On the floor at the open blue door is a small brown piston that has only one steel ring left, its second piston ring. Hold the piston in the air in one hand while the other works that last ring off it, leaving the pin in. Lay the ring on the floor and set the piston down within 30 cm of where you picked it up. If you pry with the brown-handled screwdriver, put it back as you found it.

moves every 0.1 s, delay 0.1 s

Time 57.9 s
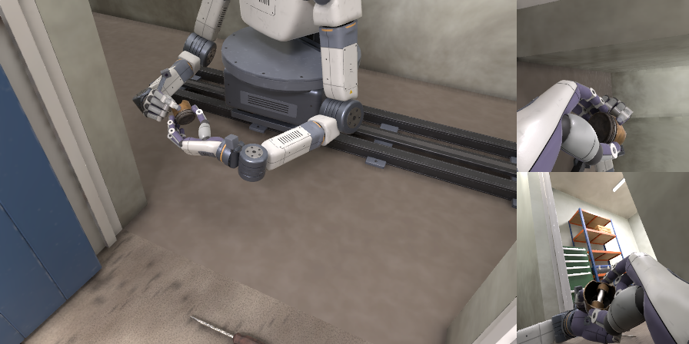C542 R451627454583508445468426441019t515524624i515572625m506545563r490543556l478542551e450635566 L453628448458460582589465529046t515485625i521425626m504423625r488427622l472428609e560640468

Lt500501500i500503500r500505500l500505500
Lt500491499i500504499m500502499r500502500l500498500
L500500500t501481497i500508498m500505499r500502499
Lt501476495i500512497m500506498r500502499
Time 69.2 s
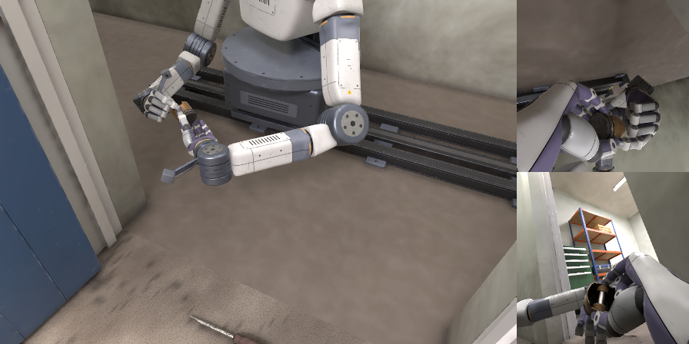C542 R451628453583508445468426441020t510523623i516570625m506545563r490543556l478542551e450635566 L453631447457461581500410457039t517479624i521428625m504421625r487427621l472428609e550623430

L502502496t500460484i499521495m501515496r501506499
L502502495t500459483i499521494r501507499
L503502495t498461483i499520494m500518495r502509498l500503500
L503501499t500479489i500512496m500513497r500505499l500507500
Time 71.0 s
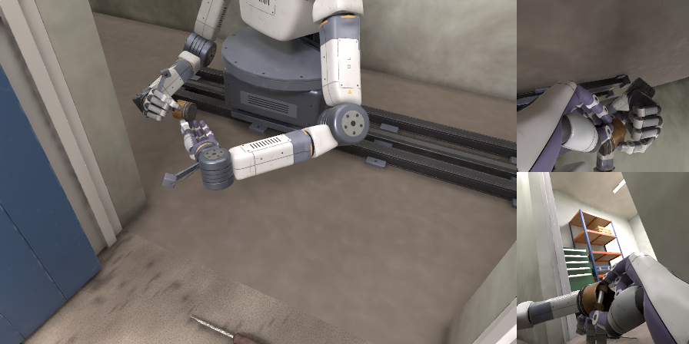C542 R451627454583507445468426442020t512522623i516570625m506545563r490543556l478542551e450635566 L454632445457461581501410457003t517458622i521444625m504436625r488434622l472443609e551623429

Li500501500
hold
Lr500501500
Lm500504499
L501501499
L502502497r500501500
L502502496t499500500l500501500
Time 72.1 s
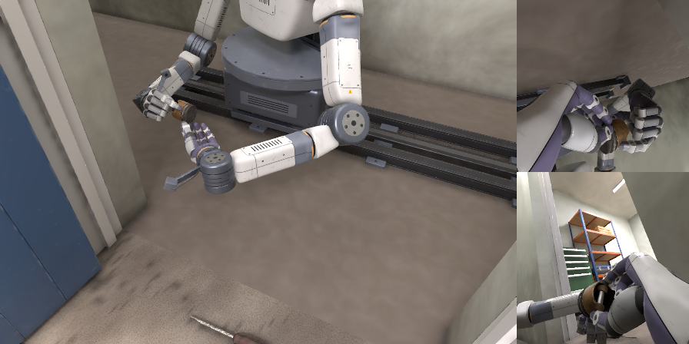C542 R451627454583507445468426441020t512522623i516570625m506545563r490543556l478542551e450635566 L454633443457461581501410457002t516459622i521446624m504438625r488437622l472443609e551622429

Lr500501500
hold
hold
Lr500501500
hold
hold
Lr500501500
hold
hold
Lr500501500
hold
hold
hold
Lr500501500
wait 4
Lr500501500
hold
hold
hold
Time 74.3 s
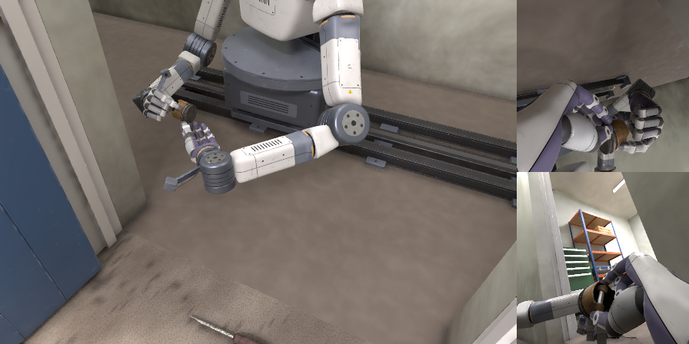C542 R451627454583507445468426442020t512522623i516570625m506545563r490543556l478542551e450635566 L454633443457461581501410457002t516458622i521446624m504438625r488442622l472444609e551622429

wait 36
Rt506542482i505464484
hold
hold
hold
hold
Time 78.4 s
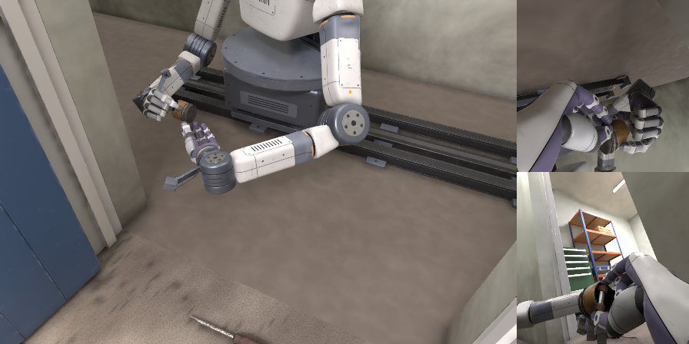C542 R451627454583507445468426441020t510523623i516570625m506545563r490543556l478542551e450635566 L454633443457461581501410457001t516458622i521446624m504439625r488442622l472444609e551622429

hold
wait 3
Rt509541483
hold
hold
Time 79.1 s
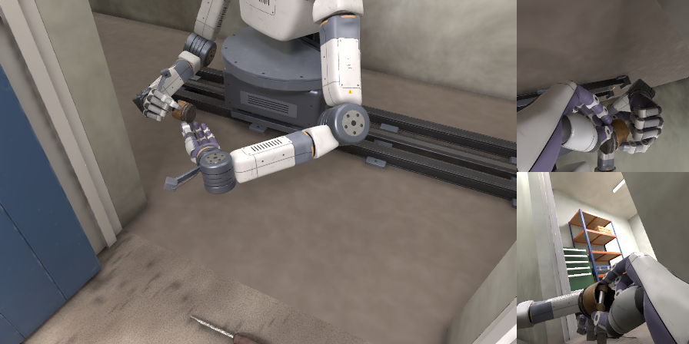C542 R451627454583507445468426441020t510523623i516570625m506545563r490543556l478542551e450635566 L454633443457461581501410457001t516458622i521446624m504439625r488442622l472444609e551622429

hold
hold
hold
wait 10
Rt509542482
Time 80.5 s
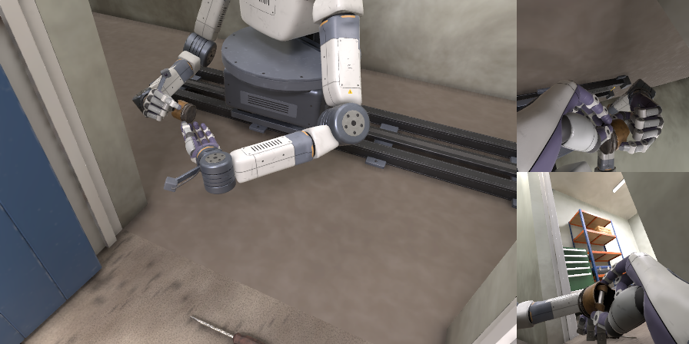C542 R451627454583507445468426441020t511522623i516570625m506545563r490543556l478542551e450635566 L454633443457461581501410457001t516458622i521446624m504439625r488442622l472444609e551622429

hold
hold
hold
hold
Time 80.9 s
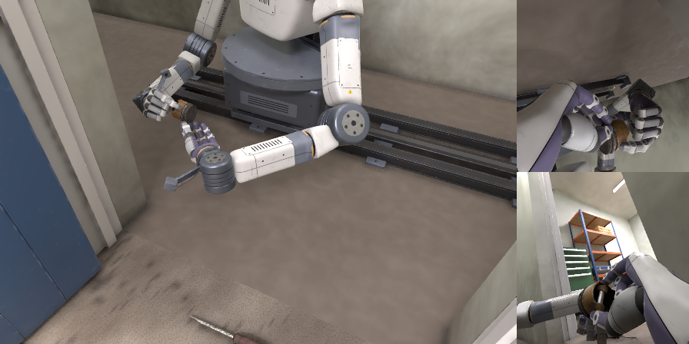C542 R451627454583507445468426442020t512522623i516570625m506545563r490543556l478542551e450635566 L454633443457461581501410457001t516458622i521446624m504439625r488442622l472444609e551622429

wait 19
L501500499
L505500497t500505501i500496501m500498500r499497501l499496501
L509500495t499519503i501482503m500487501r499488502l497485503
L514501492t499533502i500473502m500476501r500474501l498472501
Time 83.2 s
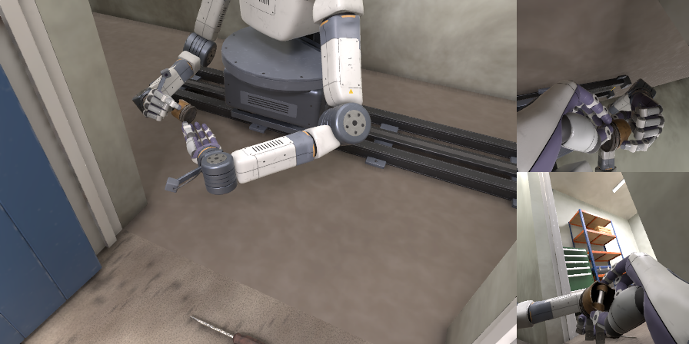C542 R451627454583507445468426441020t512522623i516570625m506545563r490543556l478542551e450635566 L456633442457461581501410457006t516461623i521443625m504438625r487440622l472441610e551622429

L518501489t499532501i500470500m500475500r500472499l502474499
L518501489l503482497
L515501492t500509499r500491499l502490497
L511501494
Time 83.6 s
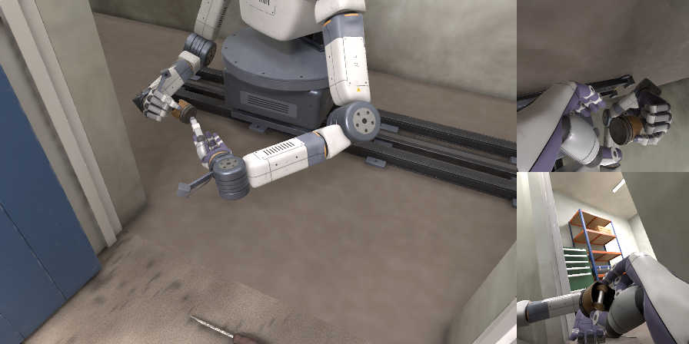C542 R451627454583507445468426441020t512522623i516570625m506545563r490543556l478542551e450635566 L462633438457461581501410457070t514495625i521411626m504411625r487411622l472411609e556621428

L508501496m500499500
L504500497
hold
hold
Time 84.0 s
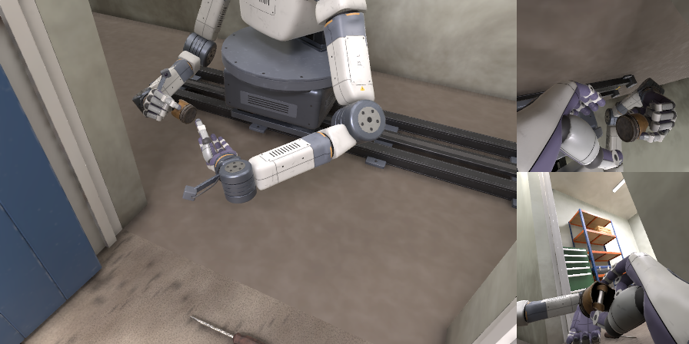C542 R451627454583507445468426441020t512522623i516570625m506545563r490543556l478542551e450635566 L465633437457461581500410457072t515497624i521409625m504409625r487409622l472407608e559620427

hold
Lt500501500i500499500m500501500
Lt500504500i498495500m500512498r500506499l500502501
Lt500509500i496490500m501535482r501529490l502520503
Lt500513500i495488499m501541463r502547467l506545491
Lt500511499i496491498m502530455r502540453l507551464
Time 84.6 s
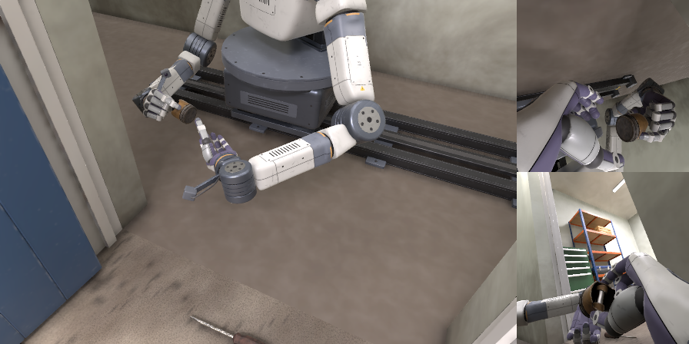C542 R451627454583507445468426441020t512522623i516570625m506545563r490543556l478542551e450635566 L465633437457461581501410457070t515504624i518401625m505436614r488431616l474421611e559620427

Lm501512469r502518459l504529451
Lm501503487l500507465
Lm500500496l499497486
Lm500500499r500500498l500499496
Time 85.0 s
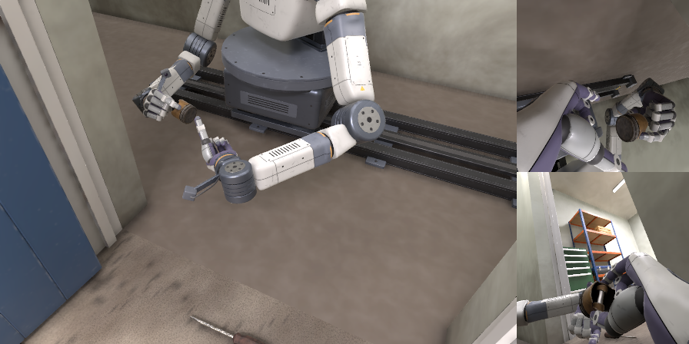C542 R451627454583507445468426441020t512522623i516570625m506545563r490543556l478542551e450635566 L465633437457461581501410457072t515512623i515394624m506456575r490460569l478462562e559620427

L501499500498501500500t500489501i500512502r500500498
L501498500496502500500
R500500499 L501496500492504501500t500486501i500513501
R500500499500501500500 L501495500489506501500t500490501i500510501m500500499r500500499l501500499
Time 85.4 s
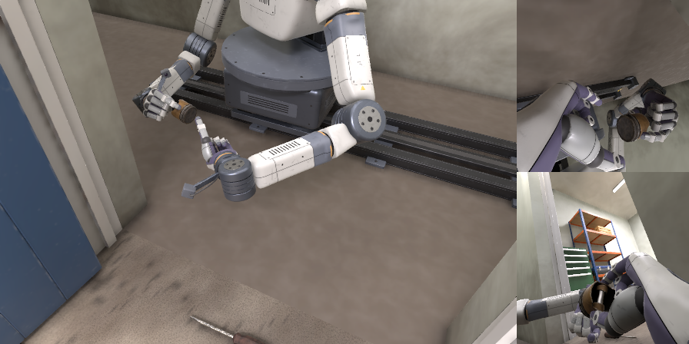C542 R451627454583507445468426441020t512522623i516570625m506545563r490543556l478542551e450635566 L465633437458464583500408460056t515502624i515406626m506456575r490460566l478461560e559619427

R501500498 L501493499487507501500t500496500i500503500m500500499
R501500498501501501500 L501493498487507501500t501488500i501511500m500500499r500500499
R501500497501502501500 L502493498486508501500t502474497i502525497m500500497r500500497l500500498
R500500497 L501493498486509502500t500496500i500503500m500500501r499500500l500499500
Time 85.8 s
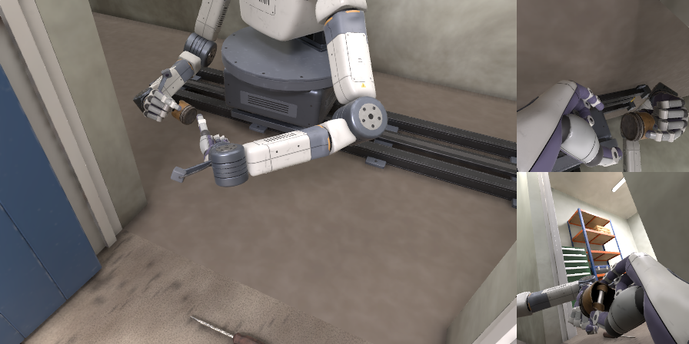C542 R451627453582508444467426441020t512522623i516570625m506545563r490543556l478542551e450635566 L466631436467479592498403478037t515489625i515418626m506456573r490460565l479461559e557615423

R501501497500502500500 L501493497486509502500t499512500i499487500r500500501l500500501
R501500496500502501500 L501493497486509502500m500500502
R501500496501503501500 L501494496486509502500
R501500495501503501500 L501494496486509502500
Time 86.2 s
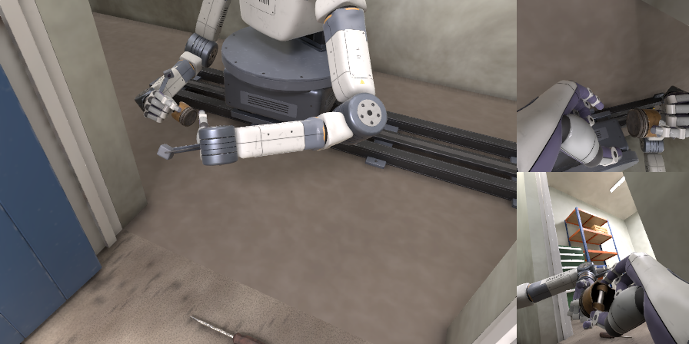C542 R451627451581509442466426442020t512522623i516570625m506545563r490543556l478542551e451636566 L467629436480498598499400498045t515494625i515412626m506456574r490460566l479461559e555611419

R501501496501503501500 L501494496486509502500e497483487
R501500495501503501500 L502493496487509503500e498481486
R501500495501503501500 L502494495487509503500e498485489
R502500494501503501500 L501494495487509504500e497487491
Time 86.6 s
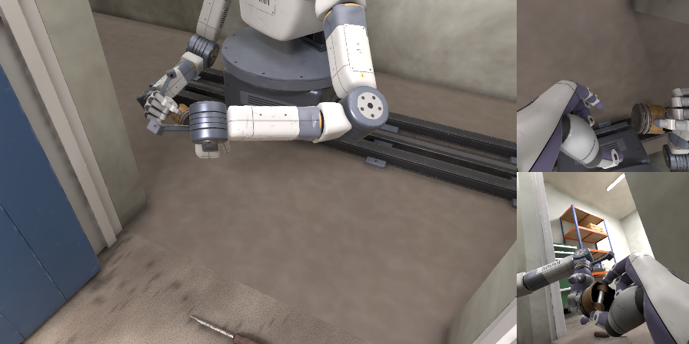C542 R452628449578511438465426442020t512522623i516570625m506545563r490543556l478542551e452636566 L468627434493517598504402517047t515496625i515411626m506456574r490460566l479461559e553605414

R502501494501503501500 L501494494486509504500e498483490
R501501494501503501500 L502494494486509504500e499482490
R501501494501504501500 L502495494486510504500
R501501494501504501500 L502494495487509504500
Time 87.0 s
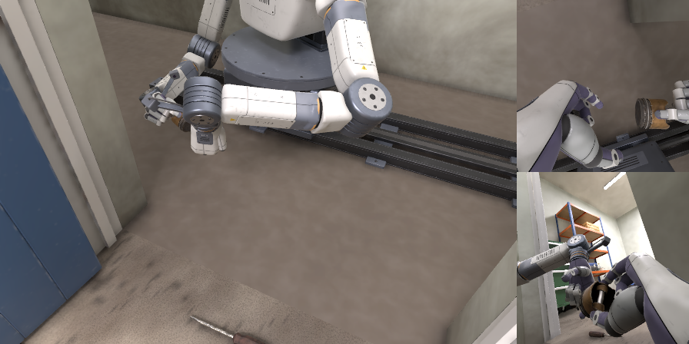C542 R452628447575513436464426443020t512522623i516570625m506545563r490543556l478542551e453636565 L469626432502534594511406533047t515496625i515411626m506456574r490460566l479461559e552598410

R502501494501504501500 L501495495487509504500
R502501494501503502500 L500496495487509504500
R502500494501503502500 L498496496486509505500
R501500494501504501500 L495497497486509505500
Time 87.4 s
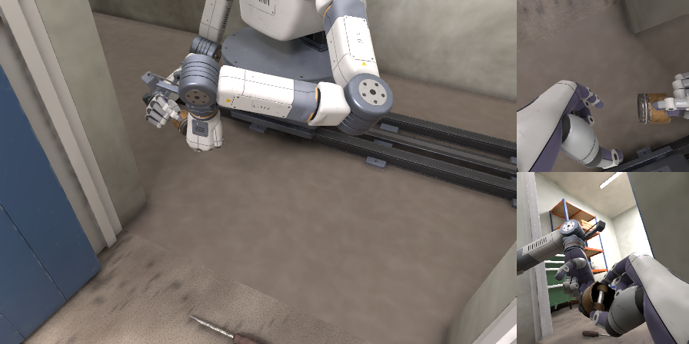C542 R453629444571516432462426444020t512522623i516570625m506545563r490543556l478542551e455637565 L470624429513554583523416550047t515496625i515411626m506456574r490460566l479461559e551595408

R502501494501504501500 L493499498487509505500
R502501494501504501500 L493499498487509506500
R502500494501503501500 L494499499487509506500
R501501494501503501500 L493498499487509506500
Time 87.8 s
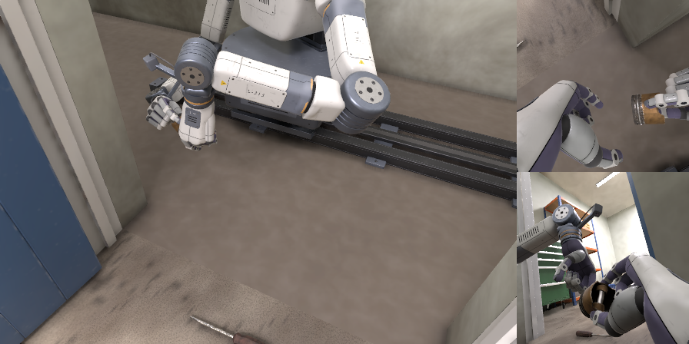C542 R453629441567518428460427445020t512522623i516570625m506545563r490543556l478542551e457637564 L468624427518570569537430561047t515496625i515411626m506456574r490460566l479461559e549594407

R501501494501504501500 L493499500487509506500
R501501494501504501500 L494499501486508506500
R502500494501503501500e500500499 L494499501486508506500
R502500494501503501500e497499500 L494498501487508507500
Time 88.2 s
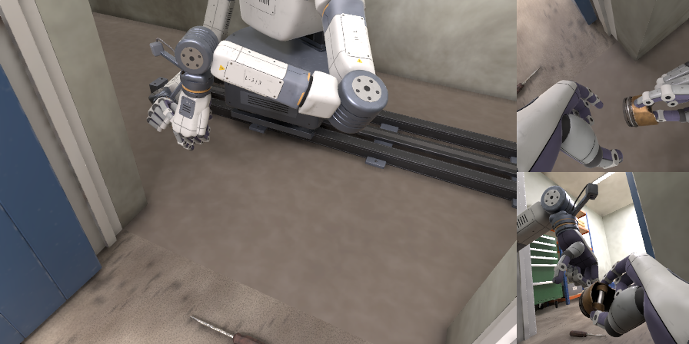C542 R454630439563520425459427446020t512522623i516570625m506545563r490543556l478542551e459638563 L465624426520583552549446568047t515496625i515411626m506456574r490460566l479461559e548593406

R501500495501503501500e496499500 L495499501487508507500
R501501495501503501500e497499500 L496499502487508507500
R501501495501503501500 L495499503487507507500
R501500496501503501500 L495498503487507507500
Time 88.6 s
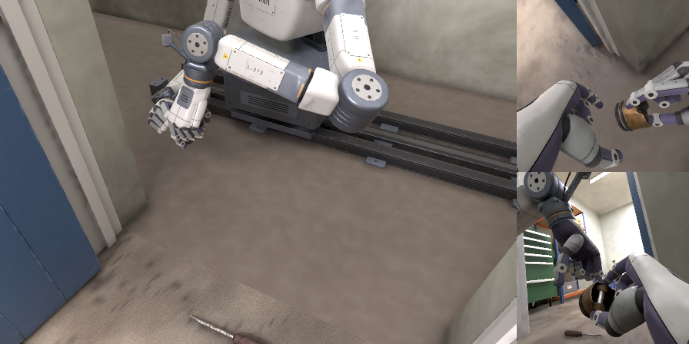C542 R454630436560522423457427446020t512522623i516570625m506545563r490543556l478542551e457637563 L463624426516593533562465570047t515496625i515411626m506456574r490460566l479461559e548592406

R501500496 L496498504487507507500
R501500496500502501500 L496499504487507507500
R501500496500502501500 L496499505487506507500
R501500497e498499500 L496499505487506507500
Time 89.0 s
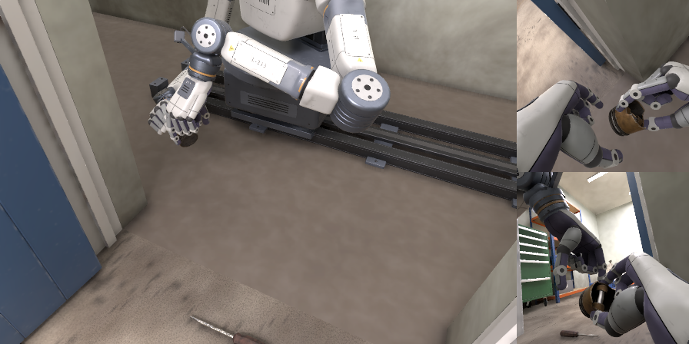C542 R455630434557523421457427447020t512522623i516570625m506545563r490543556l478542551e458638562 L461624427509599513571484568047t515496625i515411626m506456574r490460566l479461559e549593406

R501501498501501501500e496499501 L497498505488505506500
R500501498e498499501 L497499503490504505500
R500500498500501500500 L498499503493503504500
R500499499500501500500 L499500503495503503500
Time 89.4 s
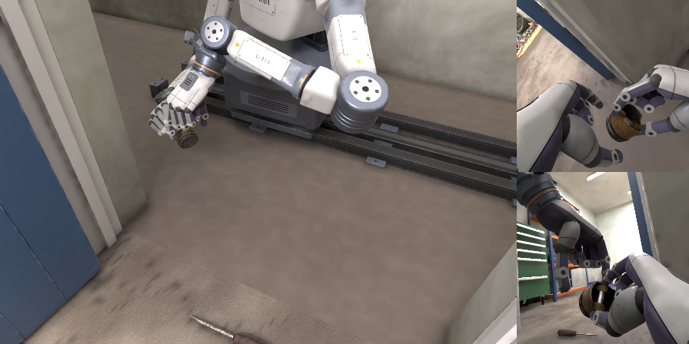C542 R455630433556524421457427447020t512522623i516570625m506545563r490543556l478542551e458637562 L459623428501600497576501565047t515496625i515411626m506456574r490460566l479461559e550593407

L499500502496502502500
hold
R500500500
hold
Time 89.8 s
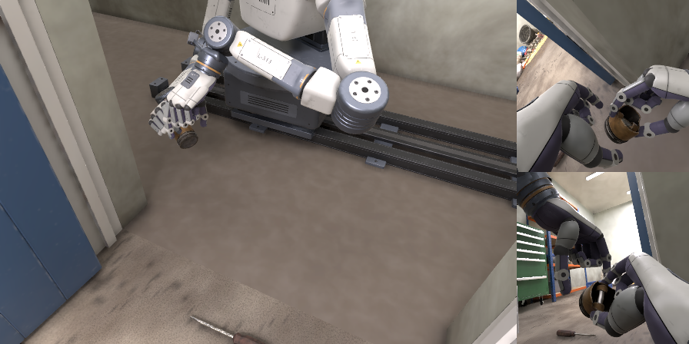C542 R455630433555524420456427448020t512522623i516570625m506545563r490543556l478542551e458637562 L459623428499600493578505563047t515496625i515411626m506456574r490460566l479461559e550594407

hold
L500501500501500501500t500497500i500502500
L499503500502501502500t501487500i501513500m500500498r500500498l500499498
L499505500502502502500t500495500i500505500m500500499r499500500l500499500
L499506500502503502500t501484499i501515499m500500498r500500498l500500498
L499506501502503502500t500506500i500493500m500500501r500500501l500500501
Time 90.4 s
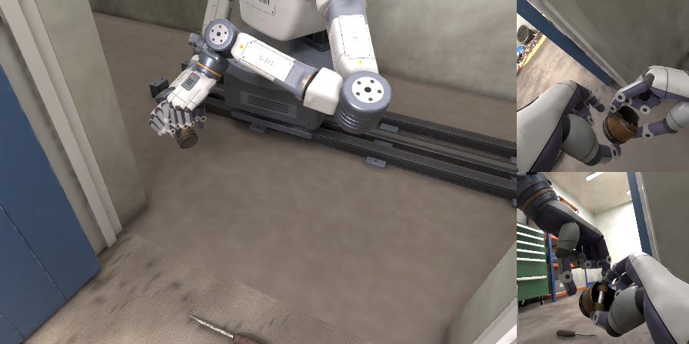C542 R455630433555524420456427448020t512522623i516570625m506545563r490543556l478542551e458637562 L458624429497600495578506562035t515488625i515419626m506456573r490460565l478460558e552594407

L498506501503503503500
L498505501503503503500
L499505500502502502500
L499506500501502502500
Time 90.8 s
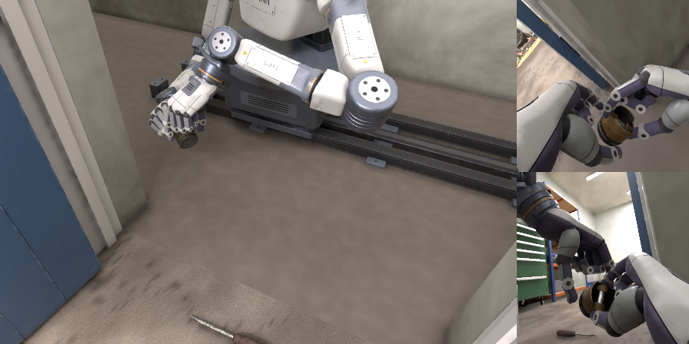C542 R455630433555524420456427448020t512522623i516570625m506545563r490543556l478542551e458637562 L457626429493600498581506559041t515491625i515414626m506456574r490460566l478461559e555594407

L498506501501502502500
L499506501502501502500
L499505501501501501500
L499506501
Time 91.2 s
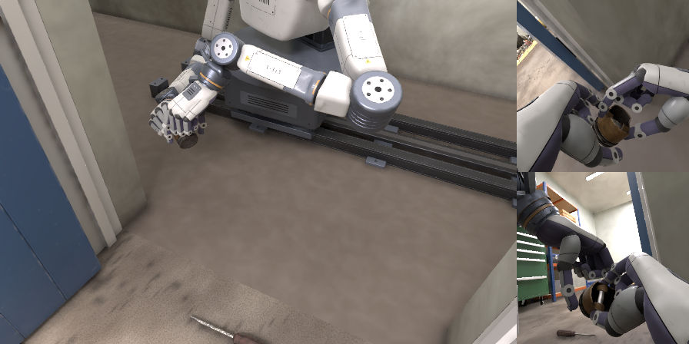C542 R455630433555524420456427448020t512522623i516570625m506545563r490543556l478542551e458637562 L457629430491600501582507557044t515494625i515412626m506456574r490460566l478460559e557594408

L498506501
L499505501
L499504501
hold
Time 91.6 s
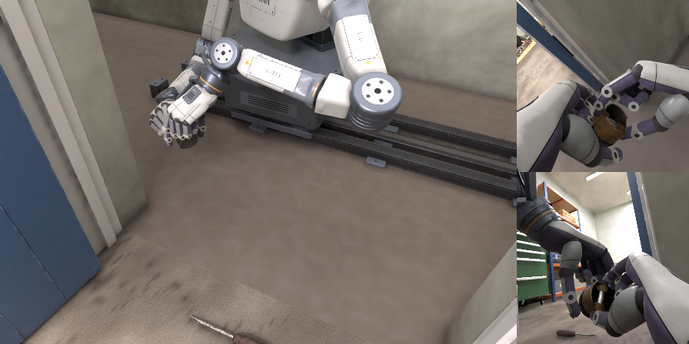C542 R455630433555524420456427448020t512522623i516570625m506545563r490543556l478542551e458637562 L456631430490600501582508556044t515494625i515412626m506456574r490460566l478460559e557595408

L500502500501500500500
L500501500m500500501
hold
hold
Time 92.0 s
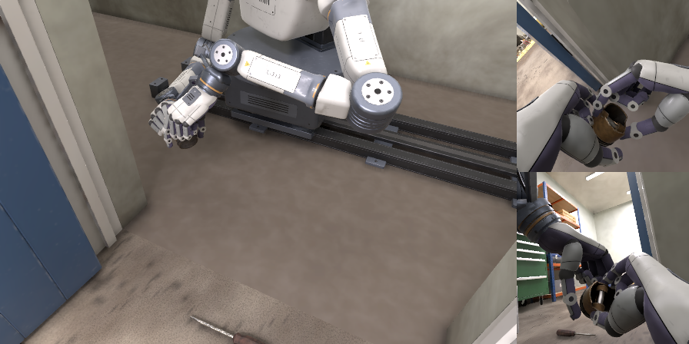C542 R455631433555524420456427448020t511522623i516570625m506545563r490543556l478542551e458637562 L456632430490599502582507556045t515494625i515412626m506456574r490460566l478460559e557595408

L500501501t500496500i500503500
L500501501499500501500
Li500503500
L500501501t500497500i500503500
Lt500497500i500503500
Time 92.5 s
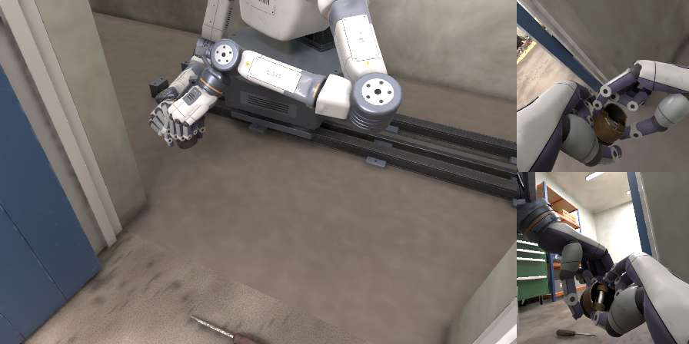C542 R455631433555524420456427448020t511522623i516570625m506545563r490543556l478542551e458637562 L456632430489599501582508556040t515490625i515415626m506456574r490460566l478460559e558595409

Lt500497500i500504500
Lt500497500i500504500
Lt500497500i500504500
Lt500497500i500505500
Lt500496500i500505500
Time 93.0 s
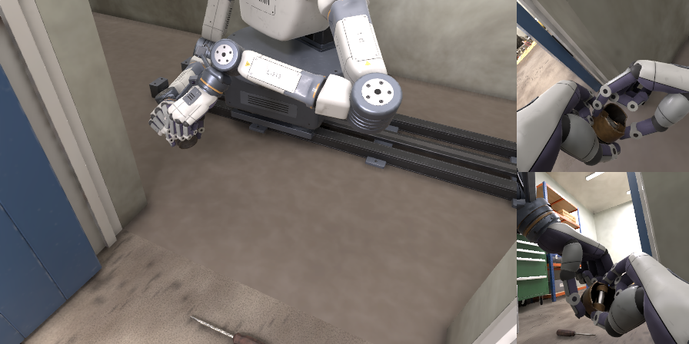C542 R455631433555524420456427448020t511522623i516570625m506545563r490543556l478542551e458637562 L456632430489599501582509556033t515486625i515421626m506456574r490460566l478460559e557595409

Lt500501500i500506500
Lt500498499i500503499
Lt500494499i500506499m500500498r500500498l501500498
Lt500493499m500500497r500500497
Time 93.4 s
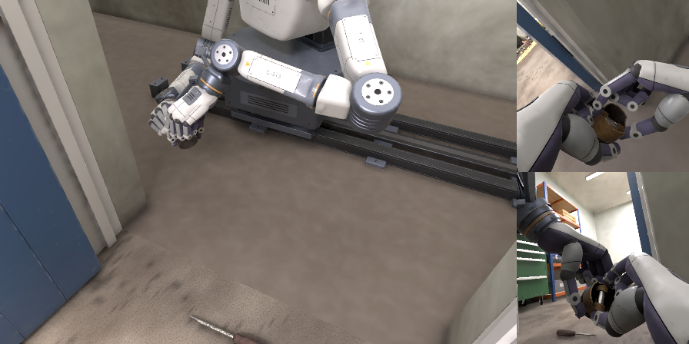C542 R455631433555524420456427448020t511522623i516570625m506545563r490543556l478542551e458637562 L456632430489599501582509556031t515486625i515425626m506456574r490460566l478460559e557595409

Li500506499m500500497r500500497l501500497
Lt501493500m500500497r500500497
Lm500500497r500500497l500500498
L500501500t501487499i501513498m500500497r500499498l500499498
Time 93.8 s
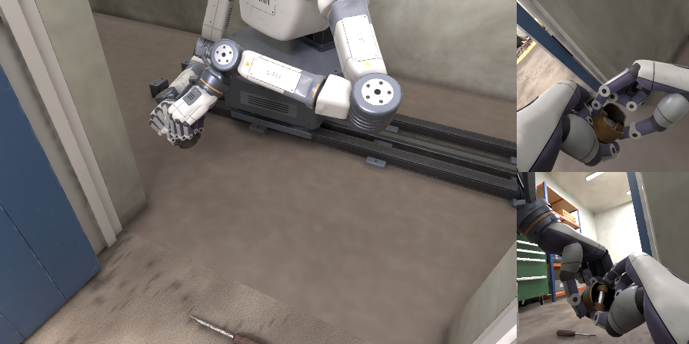C542 R455630433555524420456427448020t511522623i516570625m506545563r490543556l478542551e458637562 L456632430489599501582508556029t515485624i515425625m506456570r490460563l479460557e557595409

L500502500t502478496i503522495r500499498
L499502501t502471493i504528492m500500497r500499498l500499498
L499503501i504528492r500499497l500499498
Lt503471492i504529491m500500497l500499498
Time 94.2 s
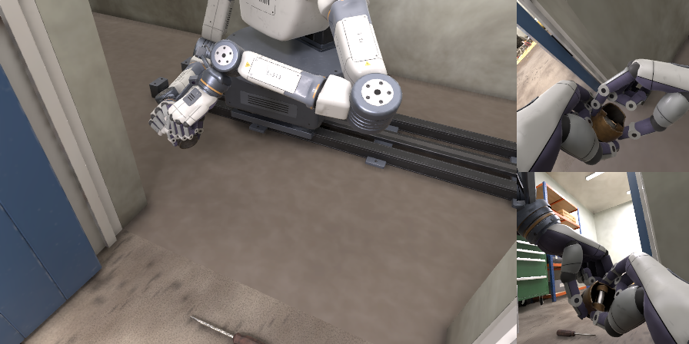C542 R455630433555524420456427448020t511522623i516570625m506545563r490543556l478542551e458637562 L456632430489599501582509556027t515483624i515426625m506456567r490459560l479459554e557596409

L500503500m500499498r500499498l500499498
L500503501m500499498
L499503501
L499503501r499499499
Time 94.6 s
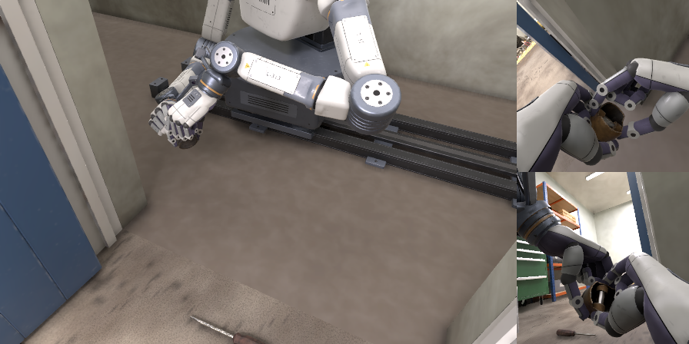C542 R455631433555524420456427448020t510522623i516570625m506545563r490543556l478542551e458637562 L456633430489599501582509556026t515482624i516427625m506455563r490458557l478458551e557596409

L499504501
hold
hold
L500503501
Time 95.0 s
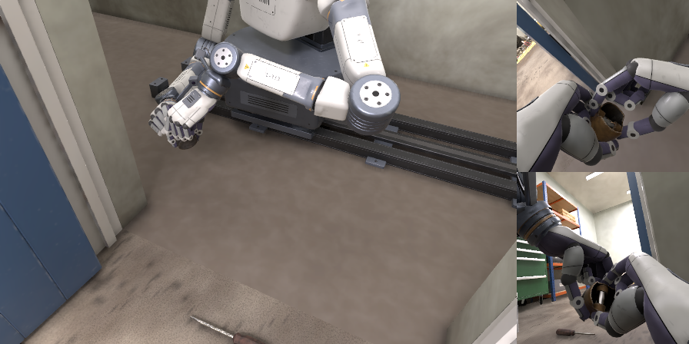C542 R455631433555525420456427447020t510522623i516570625m506545563r490543556l478542551e458637562 L455634430489599501582509556026t515482624i516428625m506454562r490457556l478458551e557597409

hold
Rt511542482i505465485
hold
L502503499500501499500
L503504496499502499500
L504505494498502500500
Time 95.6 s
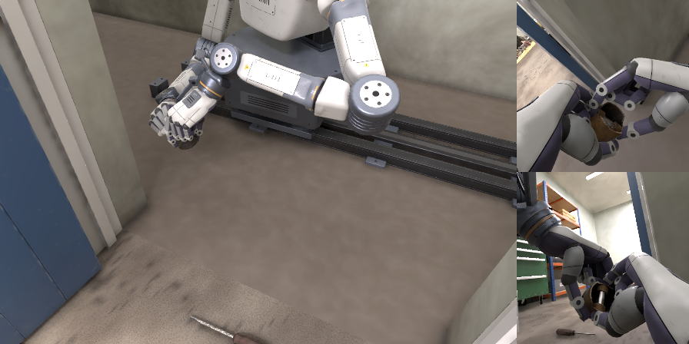C542 R455631434555525420456427447020t510522623i515570625m506545563r490543556l478542551e458637562 L456634430489599501583508556026t515482624i516428625m506454562r490457556l478458551e557596409

L505506493498502500500
hold
hold
hold
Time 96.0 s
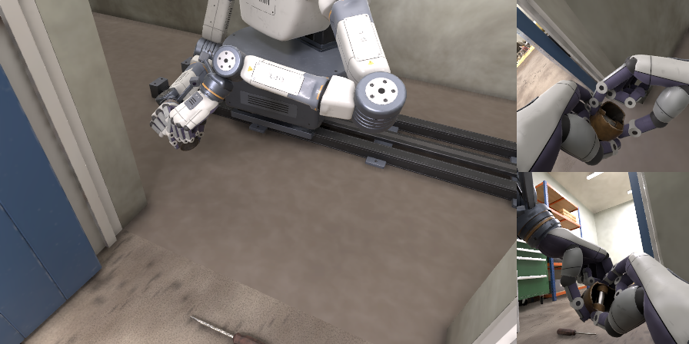C542 R455631433555525420457427447020t511522623i515570625m506545563r490543556l478542551e458637561 L457634429489599500584510553025t519482624i517429625m506454562r490457556l478458551e560595409

L504506494499500499500
L505507491499501499500
Lt497472493i502526492
Rt509541484i506463483 L504506493
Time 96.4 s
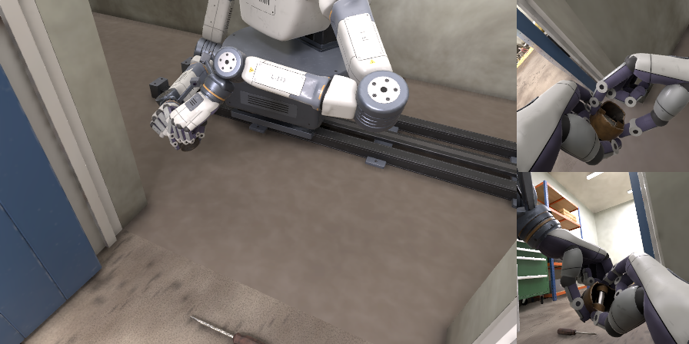C542 R456631432555525420457427447020t511522623i515570625m506545563r490543556l478542551e459637561 L457635428489599500585510551025t520482624i517429625m506455561r490457556l478458551e561594409

Lt498472493
hold
hold
L504505492499500499500
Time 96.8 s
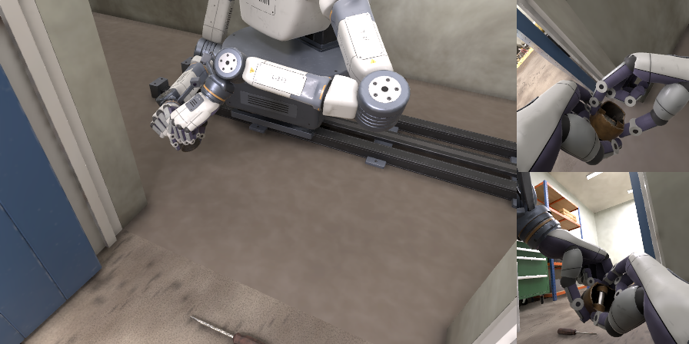C542 R456631432555525420457427447020t510522624i515570625m506545563r490543556l478542551e459637561 L457635428489599499585510551025t520482624i517430625m506455561r490457556l478458551e561594409

L505506491
hold
L504506492499499499500
hold
hold
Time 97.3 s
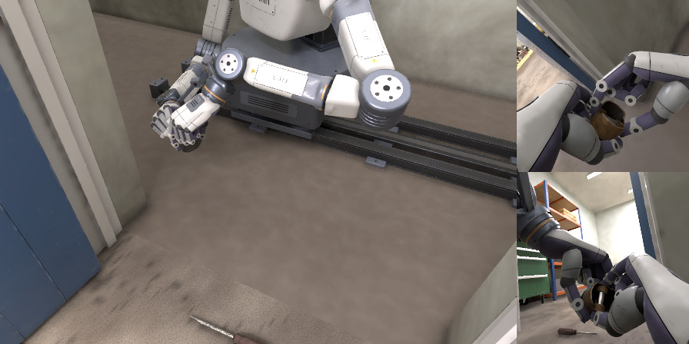C542 R456632432555525421457427447020t510522624i516570625m506545563r490543556l478542551e459637561 L458635428489599499586510550025t522482624i517430625m506455561r490457556l478458551e562593409

L505506491499500499500t497467490i503530489
L505507490498501499500t497465490i503531488
hold
Li502531488
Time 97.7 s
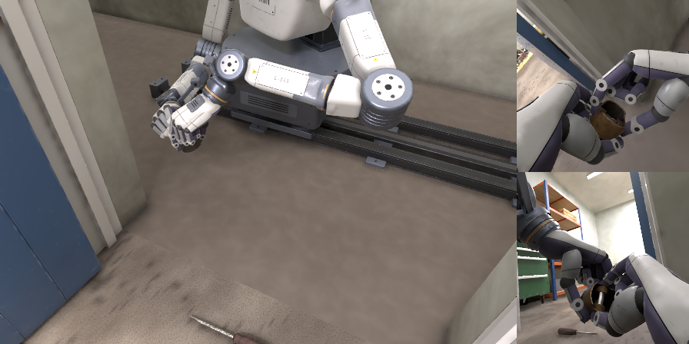C542 R456632432555525421457427447020t510522624i516570625m506545563r490543556l478542551e459637561 L458635427489599498587511548024t524482624i517430625m506454561r490457556l478458551e562593408

L505506491t495465489
hold
hold
L505506491499500499500
